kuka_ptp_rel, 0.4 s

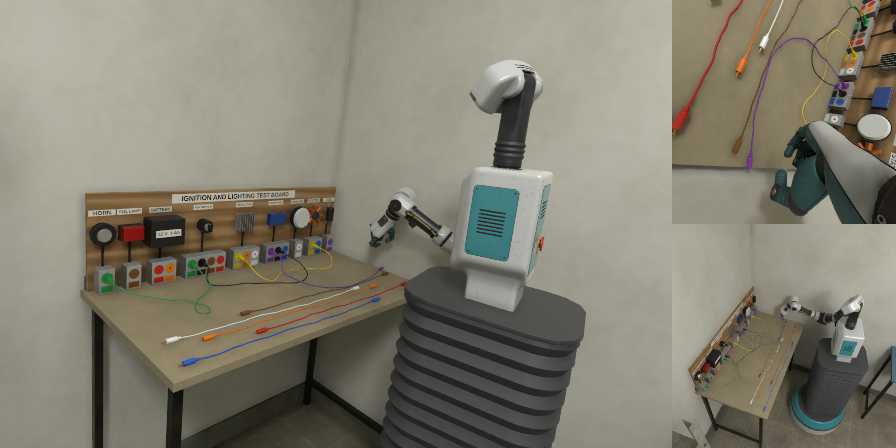R joints 19 41 105 34 -91 -56, 482 -474 126, 13 -63 -77, 61 66 -44, 9, tips 18 30 107, 18 65 108, 7 43 74, -10 40 66, -21 39 60. Torso joints 339. Base. Camera -173 1033 555, 49 -84 -22, -84 -52 12

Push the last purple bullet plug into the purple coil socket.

PTP_REL {A1 -0.71, A2 -0.75, A3 -1.69, A4 -2.79, A5 3.28, A6 4.87}
